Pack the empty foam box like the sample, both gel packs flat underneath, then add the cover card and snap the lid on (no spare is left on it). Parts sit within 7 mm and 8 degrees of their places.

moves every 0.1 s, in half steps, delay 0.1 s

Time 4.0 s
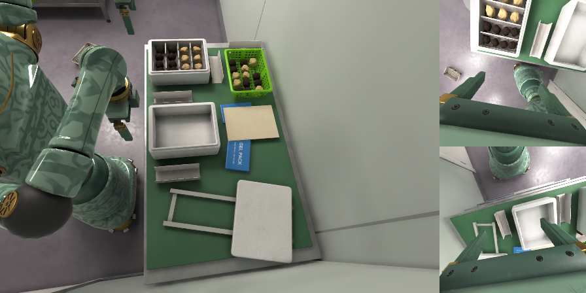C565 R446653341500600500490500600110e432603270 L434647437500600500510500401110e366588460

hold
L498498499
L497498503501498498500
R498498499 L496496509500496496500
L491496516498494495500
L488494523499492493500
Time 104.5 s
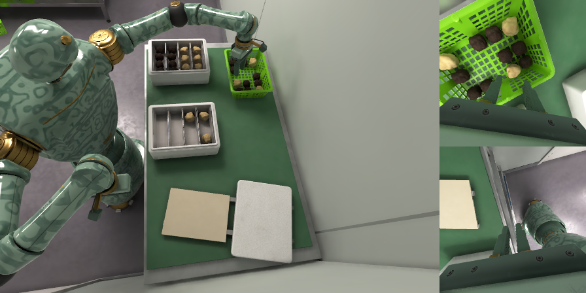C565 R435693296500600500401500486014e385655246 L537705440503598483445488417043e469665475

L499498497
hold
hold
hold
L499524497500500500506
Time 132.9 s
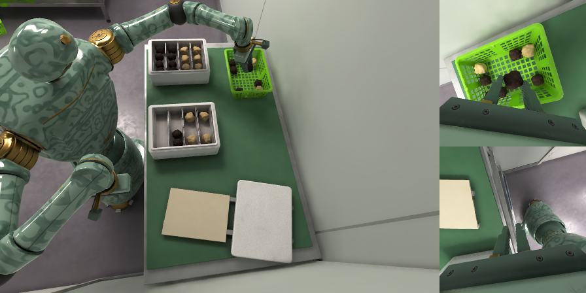C565 R435693296500600500401500486014e385655246 L544697439531594511461523411039e469661474

L402498425499480502500
L400498424498480504500
L401496422498480504500
L401496422501480503500e507454468
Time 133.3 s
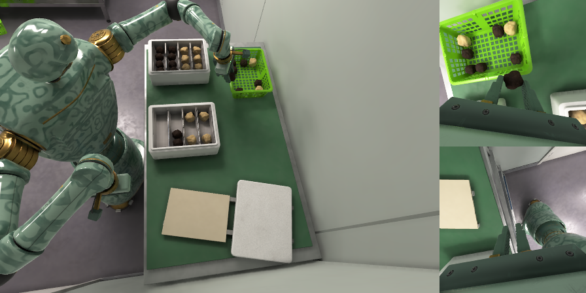C565 R435693296500600500401500486014e385655246 L526696425530594515473523406039e468657475

L400496424501480503500
L400496424498478504500
L400498424498478504500
L400496424499480502500
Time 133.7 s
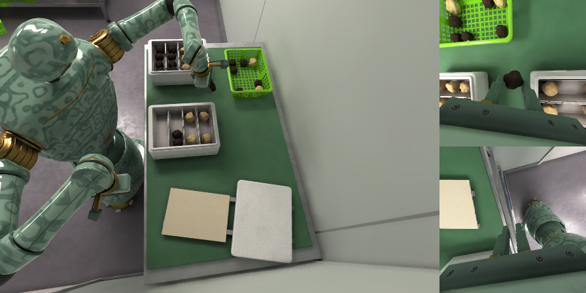C565 R435693296500600500401500486014e385654246 L502695407526595519490523403039e470647467

L400496424499478502500
L400498424499474502500
L405502428499472502500
L424514445500480504500e501472426
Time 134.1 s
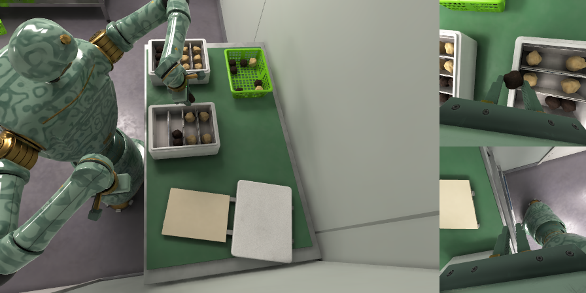C565 R435693296500600500401500486014e385654246 L481695391523595523506523403039e471633450

L448520464
L473516482499498502500
hold
hold
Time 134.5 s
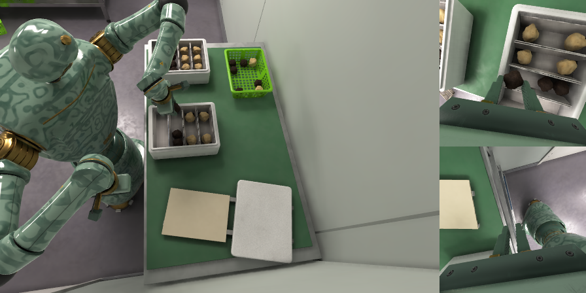C565 R435693296500600500401500486014e385655246 L470698383520595526515523404039e471629438

hold
L493524491497500501500
L489550484
L496560494
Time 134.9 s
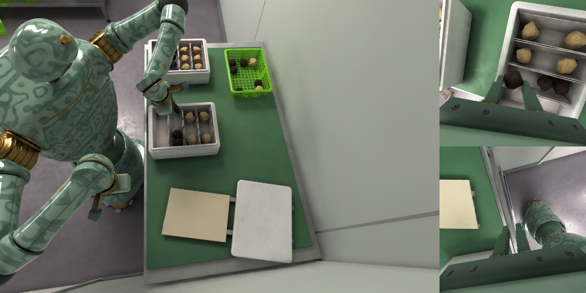C565 R435693296500600500401500486014e385655246 L469700382519595525515522404039e472631437

L506556507
L508544512
L505530509
L500514504
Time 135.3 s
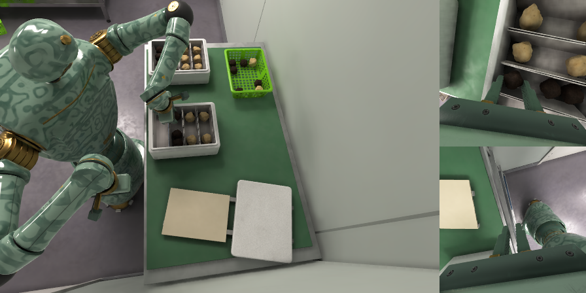C565 R435693296500600500401500486014e385655246 L470712382519595525515522404039e476637435

Le504510502
hold
L500498500
L500498500500500500503
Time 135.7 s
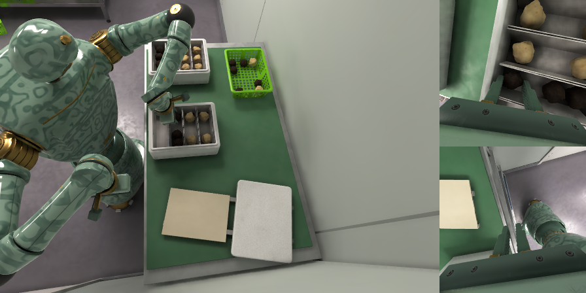C565 R435693296500600500401500486014e385655246 L470714383519595525515522404039e477640436

hold
L498494499
L492470492
L489442486
